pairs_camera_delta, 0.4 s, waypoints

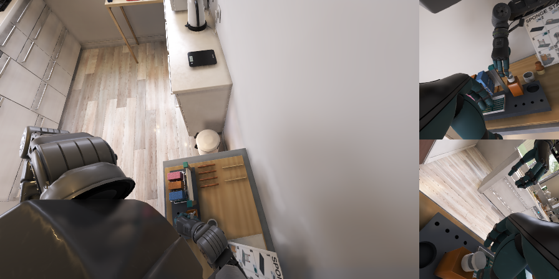R -92 353 625, 2 9 100, -100 0 2, 39, tips 15 20 125, 24 74 125, 6 74 125, -10 40 66. L -343 370 543, 20 33 92, -82 57 -3, 52, tips 15 -13 125, 23 -80 126, 7 -80 125, -10 -40 66. Base. Camera 888, 0 -39 -92

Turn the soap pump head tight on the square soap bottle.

R: position x=+2 y=+0 z=+1 rotation rx=-0.6 ry=-19.3 rz=-43.8 grip=+1 thumb thumb_x=+0 thumb_y=+0 thumb_z=+0 index index_x=+0 index_y=+0 index_z=+0 middle middle_x=+0 middle_y=+0 middle_z=+0 ring ring_x=+0 ring_y=+0 ring_z=+0 | L: position x=+0 y=+0 z=+0 rotation rx=+0.0 ry=-0.1 rz=+0.0 grip=+1 middle middle_x=+0 middle_y=+1 middle_z=+0 ring ring_x=+0 ring_y=+0 ring_z=+0 | base forward=+0 left=+0 turn_left=+0.0
